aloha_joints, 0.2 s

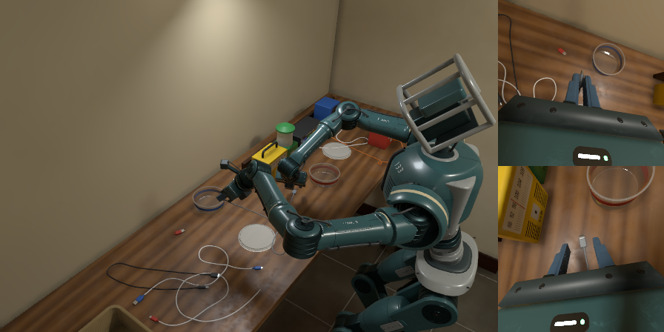R joints 97 0 -117 74 -94 100 151, 499 -88 61, 10 -61 -79, -98 -18 1, 44. L joints 98 47 -97 94 -117 60 53, 633 231 179, 67 -3 -74, -5 -100 0, 9. Torso joints 338. Base. Camera 40 1164 1087, 38 -72 -58, -88 -47 0
[1.705, 0.823, -1.694, 1.645, -2.048, 1.042, 0.925, 0.08, 1.685, 0.005, -2.041, 1.286, -1.638, 1.742, 2.630, 0.40, 0.338, 0.000, 0.000, 0.000]

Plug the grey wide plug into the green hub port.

[1.705, 0.823, -1.694, 1.645, -2.048, 1.042, 0.925, 0.00, 1.636, 0.021, -2.077, 1.284, -1.680, 1.691, 2.633, 0.40, 0.338, 0.000, 0.000, 0.000]
